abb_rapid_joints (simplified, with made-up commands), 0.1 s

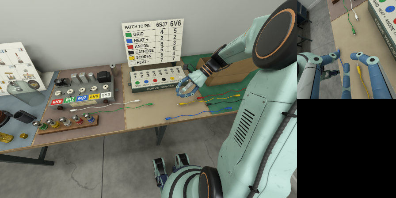R joints 25 21 104 37 78 7, 379 -36 132, -14 66 -74, 57 -56 -60, 28, tips 0 -27 146, 17 10 146, -17 10 146. Torso joints 205. Base. Head -10 56. Camera 46 198 621, 55 -10 -83, -17 -98 0
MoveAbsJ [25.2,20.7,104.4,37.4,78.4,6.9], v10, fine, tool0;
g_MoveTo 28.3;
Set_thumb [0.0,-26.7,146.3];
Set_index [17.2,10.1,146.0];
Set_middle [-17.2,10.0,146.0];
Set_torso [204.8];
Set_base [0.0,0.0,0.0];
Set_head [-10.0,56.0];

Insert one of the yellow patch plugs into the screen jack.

MoveAbsJ [29.3,26.3,104.0,42.8,78.9,17.8], v300, fine, tool0;
g_MoveTo 22.0;
Set_thumb [0.0,-21.7,145.3];
Set_index [14.2,8.1,145.0];
Set_middle [-14.2,8.0,145.0];
Set_base [0.0,-0.1,0.0];
